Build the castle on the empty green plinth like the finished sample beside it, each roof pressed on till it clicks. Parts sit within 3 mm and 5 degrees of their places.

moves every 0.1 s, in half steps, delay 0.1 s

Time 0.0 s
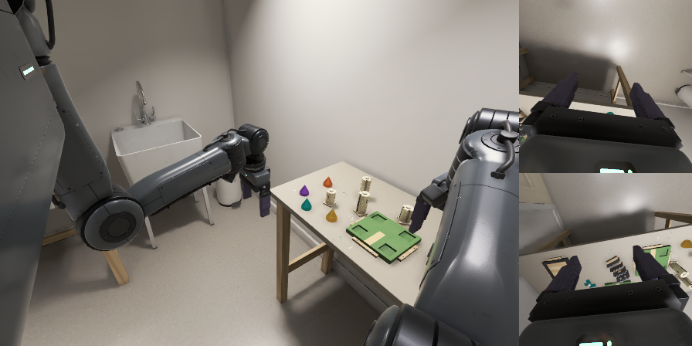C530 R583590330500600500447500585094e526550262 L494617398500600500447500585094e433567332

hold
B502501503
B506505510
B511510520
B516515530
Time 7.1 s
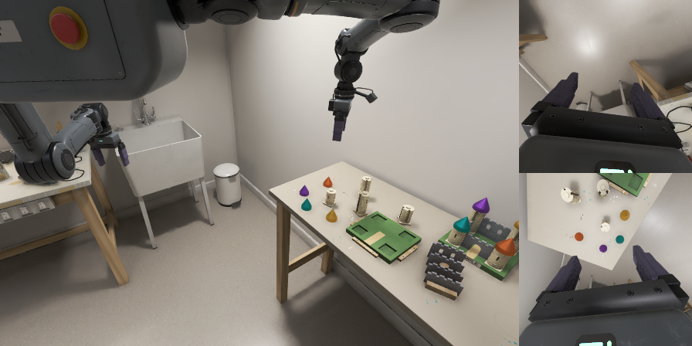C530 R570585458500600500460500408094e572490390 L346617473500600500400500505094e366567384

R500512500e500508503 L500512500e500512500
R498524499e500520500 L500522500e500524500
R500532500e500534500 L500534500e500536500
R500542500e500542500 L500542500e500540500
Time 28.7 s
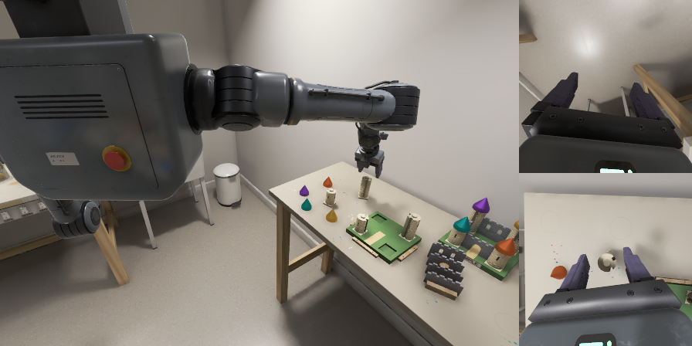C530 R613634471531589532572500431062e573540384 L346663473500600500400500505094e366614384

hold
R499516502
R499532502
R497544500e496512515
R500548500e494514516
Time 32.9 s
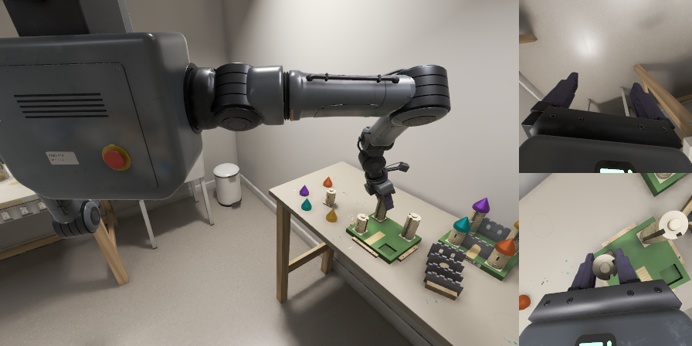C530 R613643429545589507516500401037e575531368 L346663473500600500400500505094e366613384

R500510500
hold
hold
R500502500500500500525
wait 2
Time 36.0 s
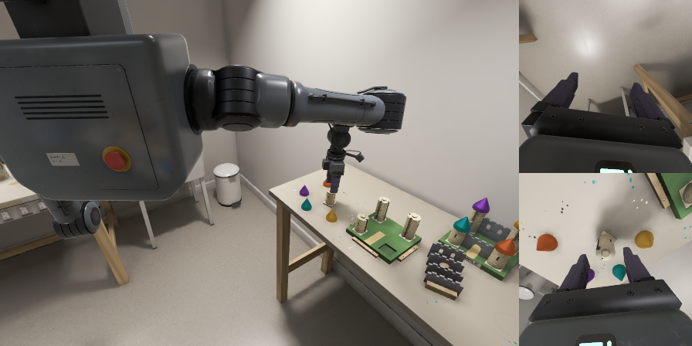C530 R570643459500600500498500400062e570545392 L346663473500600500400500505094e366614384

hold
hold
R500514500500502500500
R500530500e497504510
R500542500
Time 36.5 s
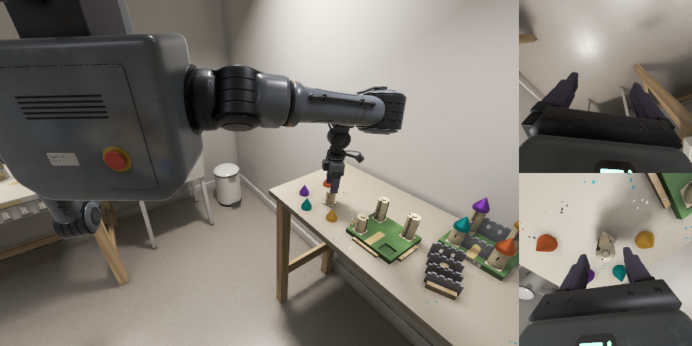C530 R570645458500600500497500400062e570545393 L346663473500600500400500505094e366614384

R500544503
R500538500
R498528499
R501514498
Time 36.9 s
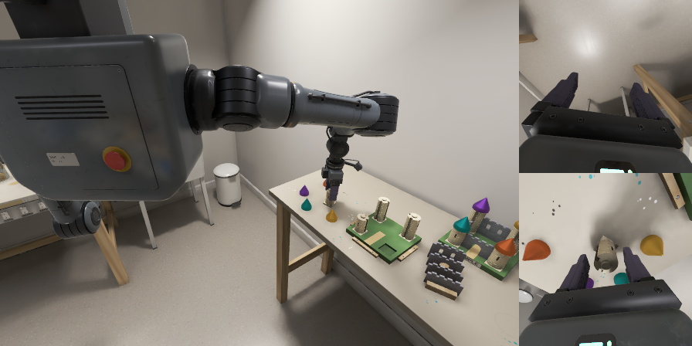C530 R570654459500600500497500400062e569548395 L346663473500600500400500505094e366614384

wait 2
R500500500
R500500500500500500460
R500500500500500500460
R500500500500500500460
hold
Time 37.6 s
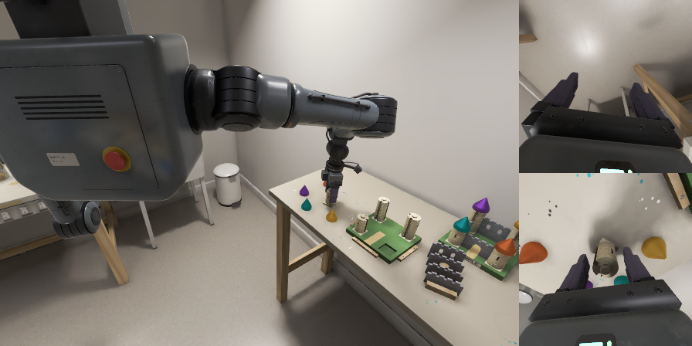C530 R571655458500600500497500400062e569549395 L346663473500600500400500505094e366614384

hold
R500500500500500500460
R500500500500500500461
hold
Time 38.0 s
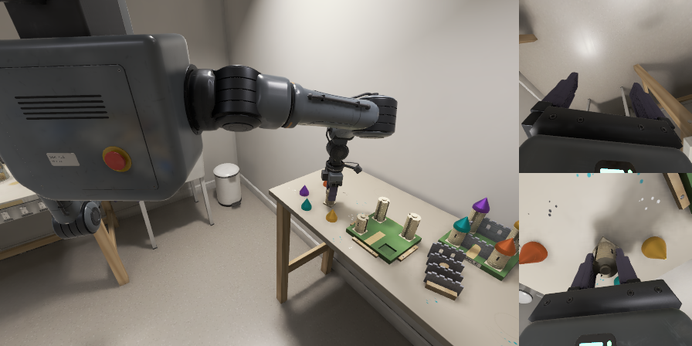C530 R571655458500600500497500400037e569549395 L346663473500600500400500505094e366614384

R500496500
R501476498
R502454494500502500500
R507440485500504500500
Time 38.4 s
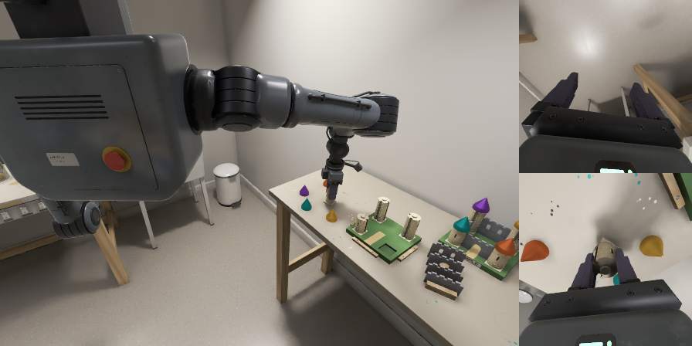C530 R571650458500600500496500400037e570546393 L346663473500600500400500505094e366614384

R511436475500504500500
R518440460499504502500
R522448448499504502500
R530456436500506500500
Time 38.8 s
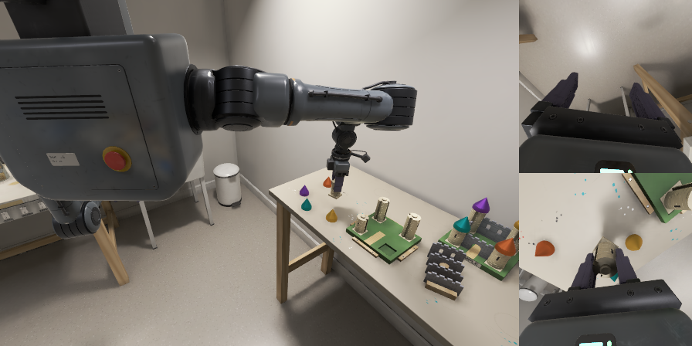C530 R574637450500600500493500400037e573538383 L346663473500600500400500505094e366614384

R536464423500506500500
R539474413500506500500
R541480407500506500500
R541486404499506502500
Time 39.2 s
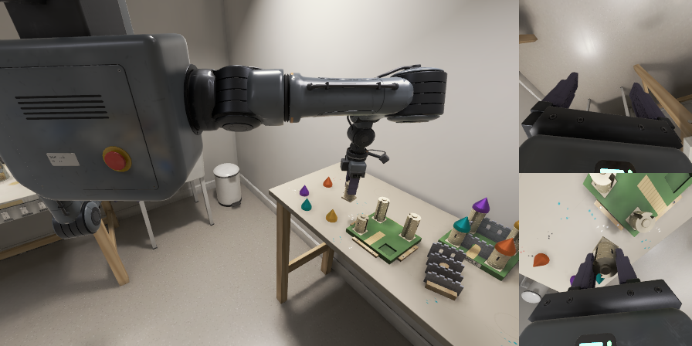C530 R583630431500600500488500401037e575528366 L346663473500600500400500505094e366614384

R541492404500506503500
R544500404500506500500
R543506405500506500500e486466444
R539514413500506500500
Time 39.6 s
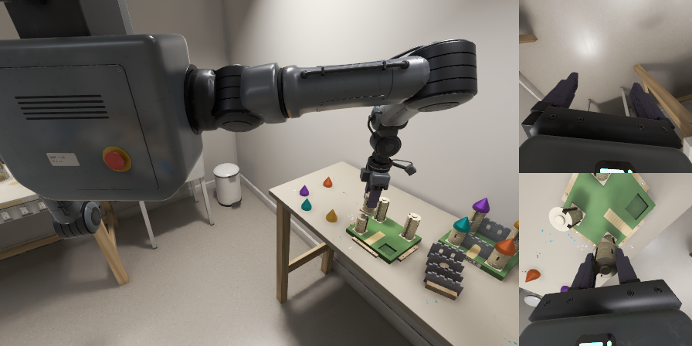C530 R592630410499600500484500401037e572518353 L346663473500600500400500505094e366614384

R535524420500506500500
R531534432500506500500
R525540445
R518552460500504497500
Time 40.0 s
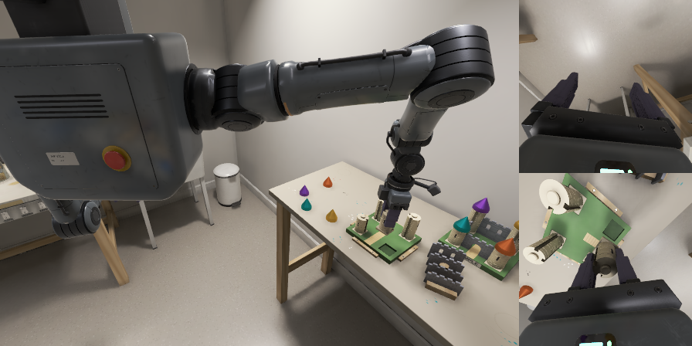C530 R599637395499600500480500402037e571516348 L346663473500600500400500505094e366614384

R512558473498504499500
R506550487500504500500
R502536494
R503518497
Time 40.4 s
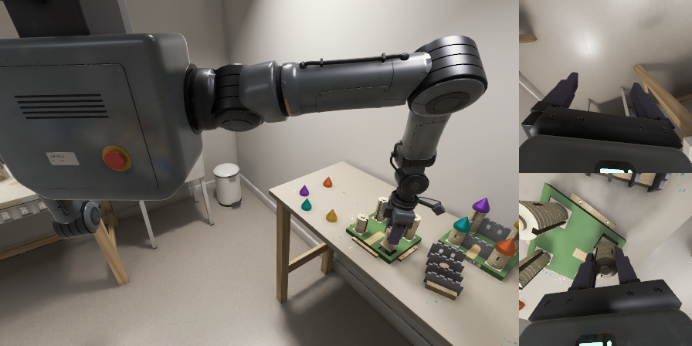C530 R601647391500600500477500403037e572519352 L346663473500600500400500505094e366614384

R500506500
hold
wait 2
R500504500
R500508500
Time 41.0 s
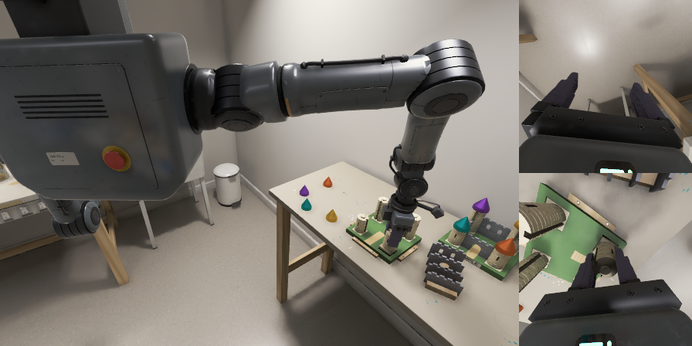C530 R601649391500600500477500403037e573521353 L346663473500600500400500505094e366614384

R498510499
R498510499
R500510500
R500508500
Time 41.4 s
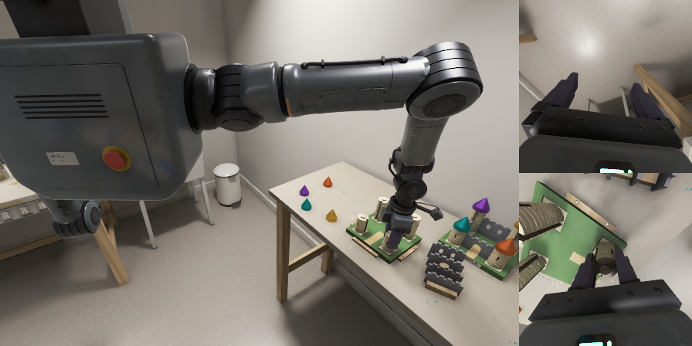C530 R601651391500600500477500403037e573522354 L346663473500600500400500505094e366614384

R500504500
hold
hold
R500502500500500500525
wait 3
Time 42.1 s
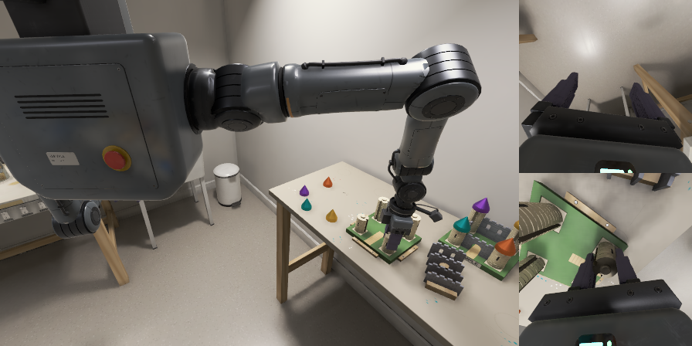C530 R601652391500600500477500403037e573522355 L346663473500600500400500505094e366614384

hold
hold
R500486500
R500462500
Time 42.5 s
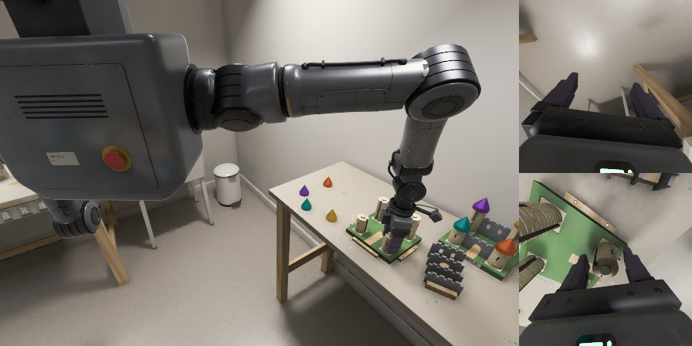C530 R601652390500600500477500403062e573522354 L346663473500600500400500505094e366614384

R502448501
R502446501e490478471
R500460500e492486478
R498482499e496494489
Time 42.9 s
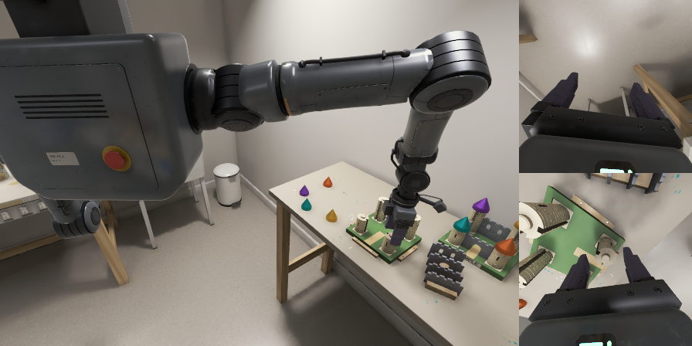C530 R601641391500600500477500403062e571516348 L346663473500600500400500505094e366614384

hold
hold
hold
R517490496500506500460
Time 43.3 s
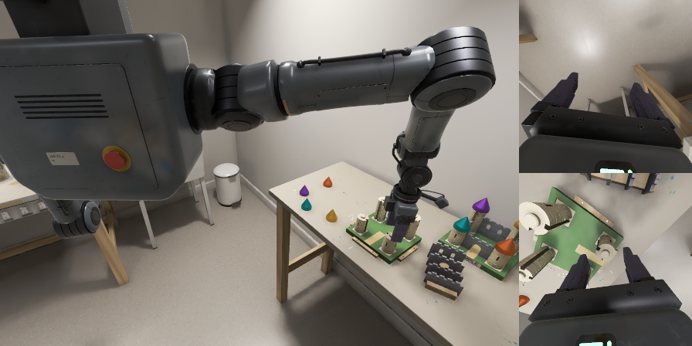C530 R601640391500600500477500403062e571516348 L346663473500600500400500505094e366614384

R540482489500514500460
R569488480500520500460
R590498473500524500461
R600504471500526500500
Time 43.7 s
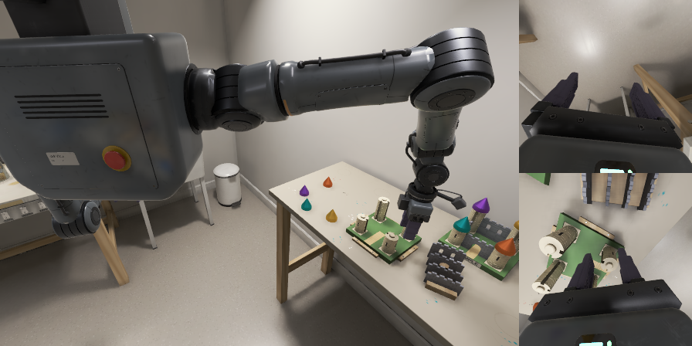C530 R615638387500600500464500407031e572518350 L346663473500600500400500505094e366614384

R601506472500526500500
R594508474500526500500
R583510475500524500500
R557516485500516497500
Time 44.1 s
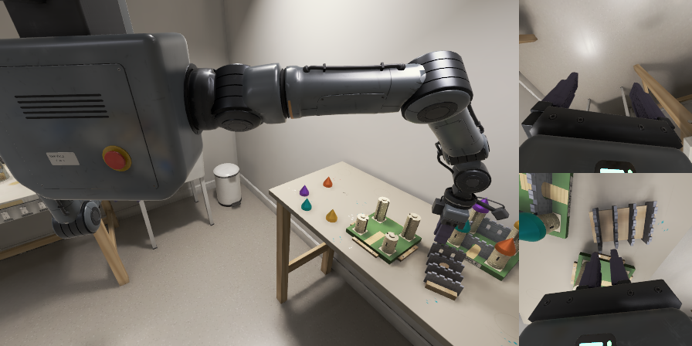C530 R635640381499600501446500416020e574528361 L346663473500600500400500505094e366614384

R530520492500510497500
R512516495
hold
hold
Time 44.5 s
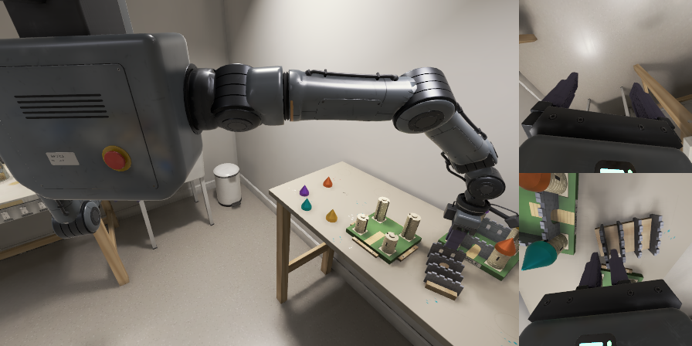C530 R639643380500600501443500418020e574532365 L346663473500600500400500505094e366614384

hold
R500518500
R500536500
R499540502
R500532500
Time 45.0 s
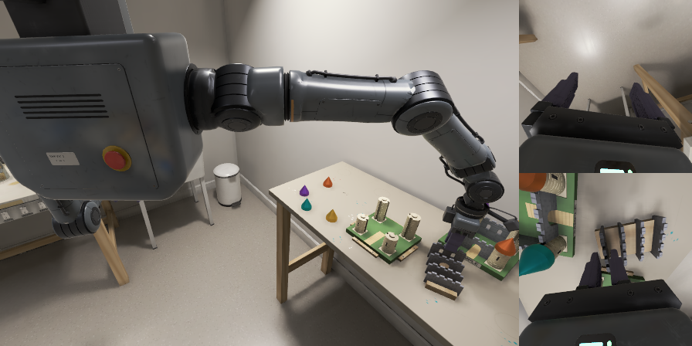C530 R639648380500600501443500418020e574535368 L346663473500600500400500505094e366614384

R500518500
hold
hold
hold
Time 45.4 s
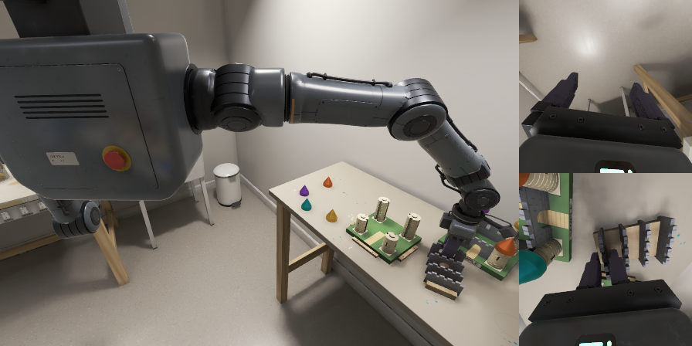C530 R639651380500600501443500418020e574537369 L346663473500600500400500505094e366614384

R500500500500500500480
hold
hold
hold
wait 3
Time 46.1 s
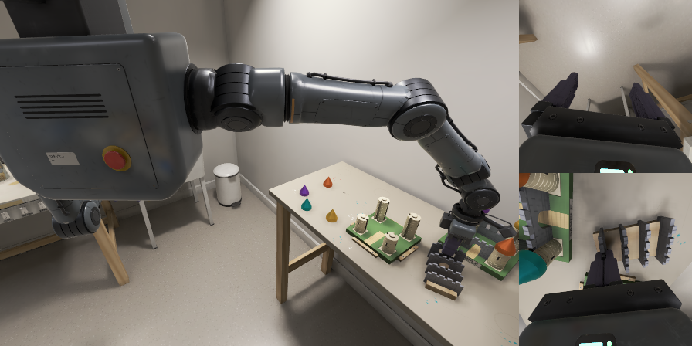C530 R639651380500600500443500418006e574537369 L346663473500600500400500505094e366614384

hold
R502488501
R502466501
R500440503500506500500
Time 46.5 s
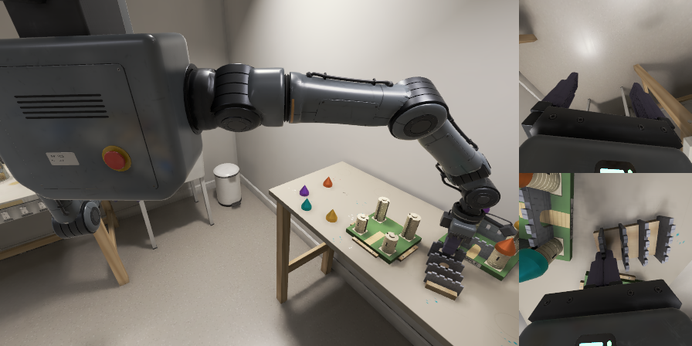C530 R639648380500600500443500418005e574535367 L346663473500600500400500505094e366614384

R495422509500512500500
R487418518499514502500
R480422530500516503500
R473432545500518503500e496478476
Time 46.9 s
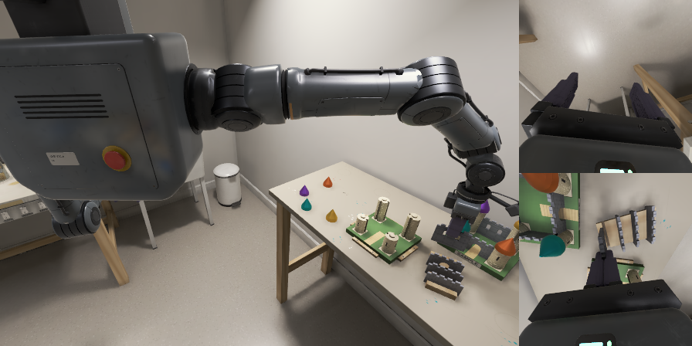C530 R637630384500600501434500425005e574525360 L346663473500600500400500505094e366614384

R465442557499518502500e497488482
R458454569500516500500
R454466577502518501500
R451478581502518501500
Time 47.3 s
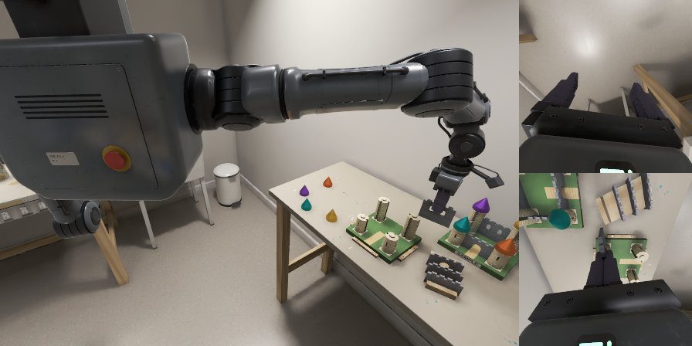C530 R628620398500600501425500434005e573523357 L346663473500600500400500505094e366614384

R450486586502518501500
R456500575499516502500
R464518559499514502500
R475528539502512501500
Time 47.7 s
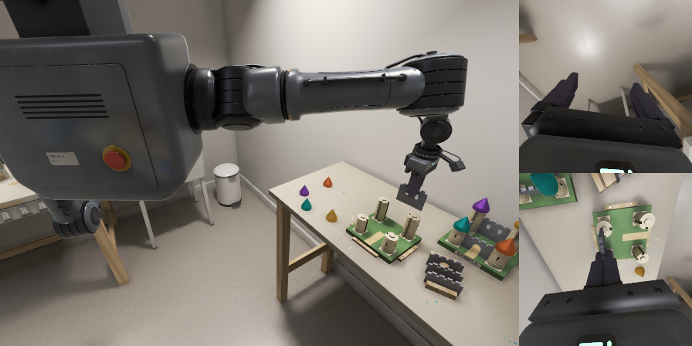C530 R618619414499600500417500444005e574525362 L346663473500600500400500505094e366614384

R489532519503508500500
R496526505500504500500
R499512502
hold
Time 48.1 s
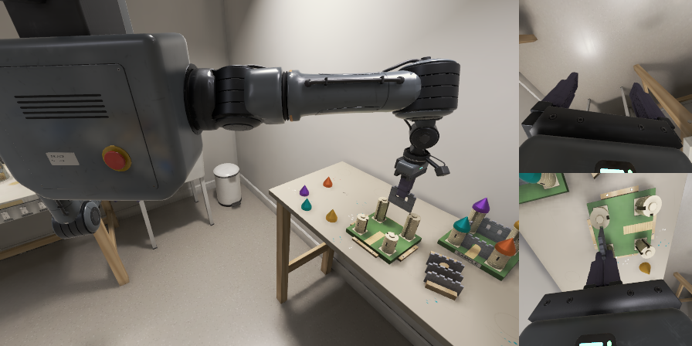C530 R617625417499600501415500447005e574527364 L346663473500600500400500505094e366614384

hold
hold
R500502500
R500506500
R500508500
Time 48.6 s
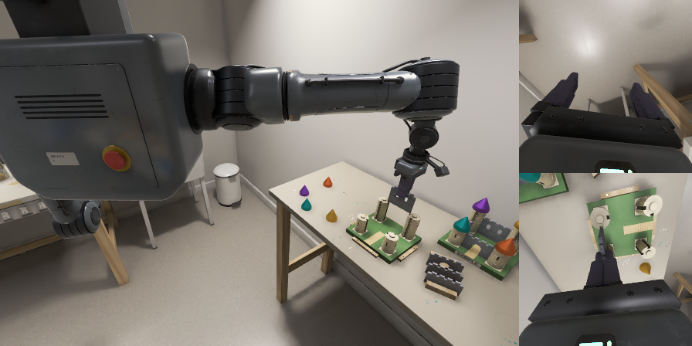C530 R617625417499600501415500447005e574527364 L346663473500600500400500505094e366614384

R501510498
hold
R500502500501502498500
hold
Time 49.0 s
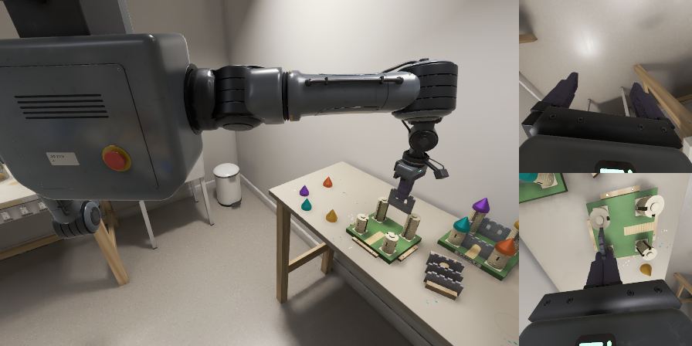C530 R617627417500600501415500448005e574527364 L346663473500600500400500505094e366614384

R500500500500500500500
hold
hold
R500518500
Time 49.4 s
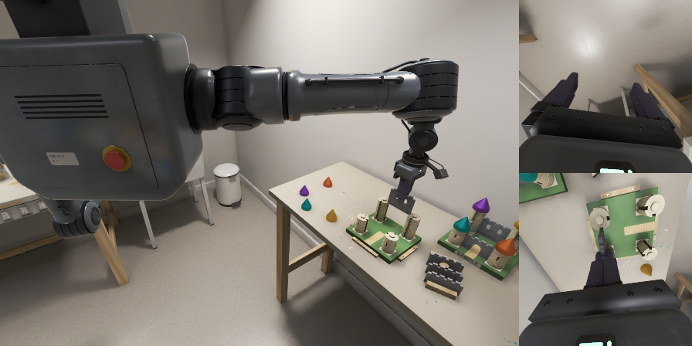C530 R617627417500600501415500448005e574527364 L346663473500600500400500505094e366614384

R500538500
R500556500
R500566500
R500564500
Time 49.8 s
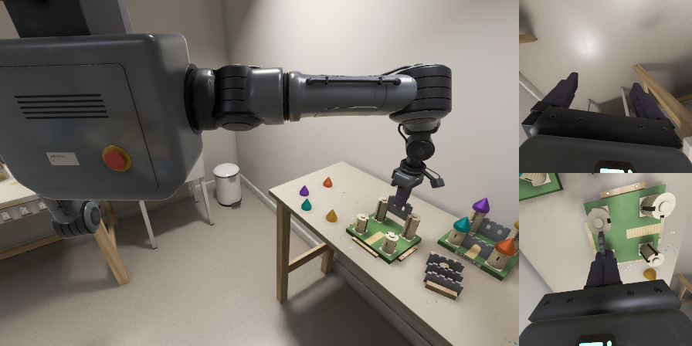C530 R617638417499600501415500448005e575531368 L346663473500600500400500505094e366614384

R500554500
R500538500
R500524500
hold
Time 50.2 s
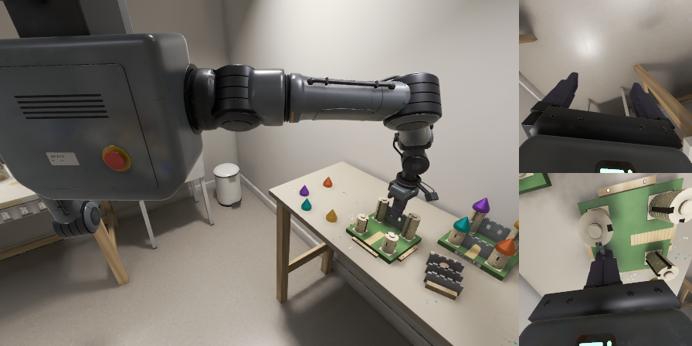C530 R617647417499600501415500448005e574535372 L346663473500600500400500505094e366614384

hold
hold
hold
R500500500500500500515
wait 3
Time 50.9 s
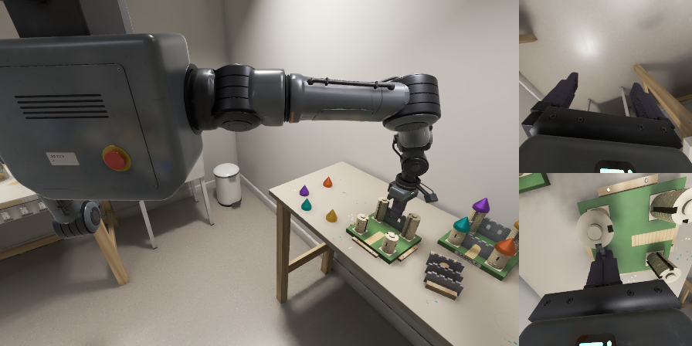C530 R617648417500600501415500448005e574535372 L346663473500600500400500505094e366614384

hold
hold
R500496500
R500476500
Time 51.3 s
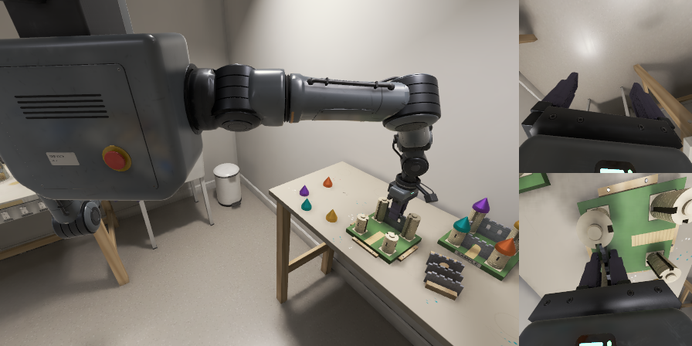C530 R617648417500600501415500448020e574535372 L346663473500600500400500505094e366614384

R501454498
R504440493500494500500
R506438487500490500500
R512448471500488500500
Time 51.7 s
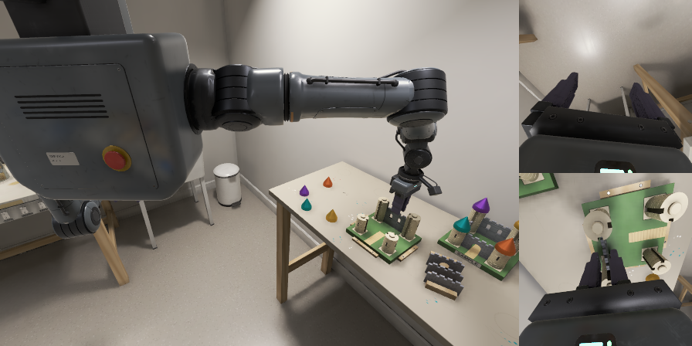C530 R617637416500600501416501445020e575529366 L346663473500600500400500505094e366614384

R517464454500486500500
R524484434499484502500
R530500421499484502500e497488466
R535514412500482500500
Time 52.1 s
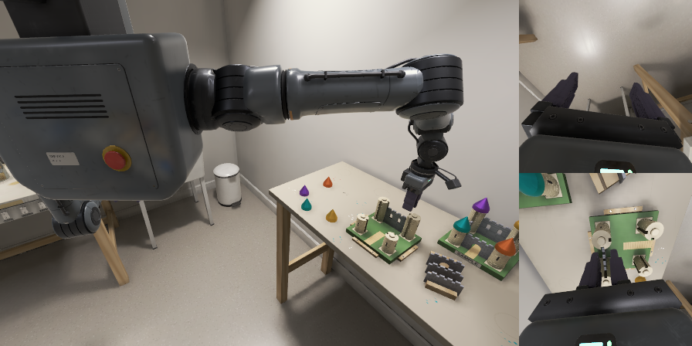C530 R622631404499600501423500436020e574524359 L346663473500600500400500505094e366614384

R537522409500480500500
R536528407498480499500
R535532412498480499500
R530538421500480500500
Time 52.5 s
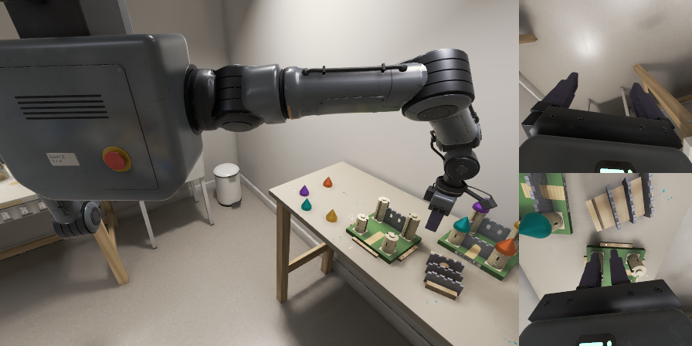C530 R630636384500600500433500426020e573524356 L346663473500600500400500505094e366614384

R524542437500484500500
R514540462501488498500
R506532484
R502518494498498499500
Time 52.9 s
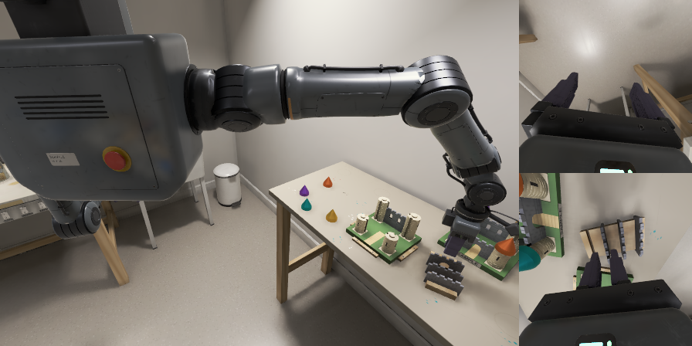C530 R634645373499600501442500419020e574528359 L346663473500600500400500505094e366614384

hold
R502500501500500500500
hold
R500500500
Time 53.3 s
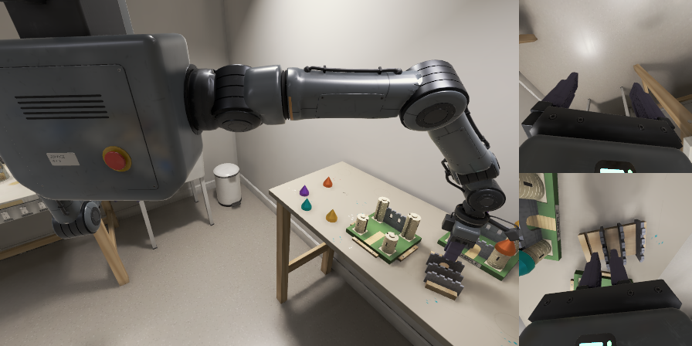C530 R635646372500600500442500418020e574528360 L346663473500600500400500505094e366614384

R500502500
R500518500
R499534502
R499538502500498500500
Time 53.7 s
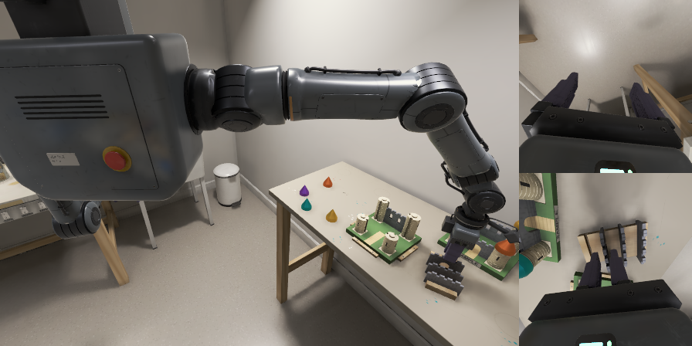C530 R635650372500600500442500418020e574531362 L346663473500600500400500505094e366614384

R499532502
R500520500
hold
hold
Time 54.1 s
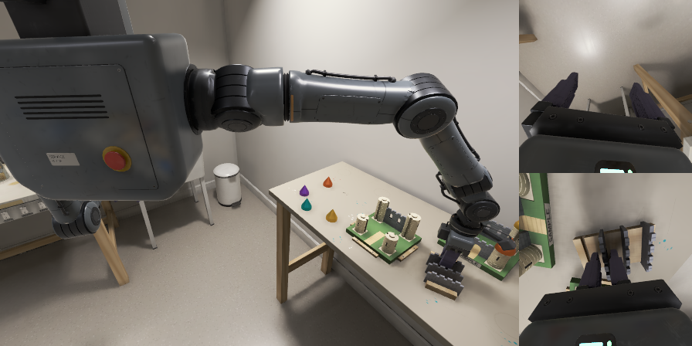C530 R634655373500600500443500418020e574534364 L346663473500600500400500505094e366614384

hold
R500498500500500500480
hold
R500500500
hold
